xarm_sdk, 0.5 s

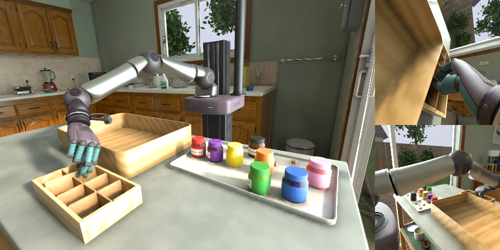R 805 36 46, 46 7 -88, 3 100 9, 0, tips 15 40 124, 23 53 125, 6 52 124, -10 43 56, -22 42 51. Base. Camera 1014 546 298, -78 -56 -27, -57 82 -5
arm.set_servo_cartesian([804.7, 36.1, 45.8, 173.9, 27.2, 175.4])
arm.set_gripper_position(0)
arm.move_thumb(15.3, 40.1, 124.0)
arm.move_index(23.1, 52.7, 124.6)
arm.move_middle(5.6, 51.9, 124.1)
arm.move_ring(-10.3, 43.1, 55.9)
arm.move_little(-22.0, 41.7, 51.0)
base.move(0.0, 0.0, 0.0)

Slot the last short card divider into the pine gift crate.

arm.set_servo_cartesian([804.3, 36.3, 34.9, 173.7, 28.4, 175.1])
arm.move_thumb(17.3, 63.8, 113.3)
arm.move_index(20.4, 41.7, 119.7)
arm.move_middle(4.2, 35.7, 115.0)
arm.move_ring(-10.7, 42.7, 55.5)
arm.move_little(-21.6, 41.7, 50.9)
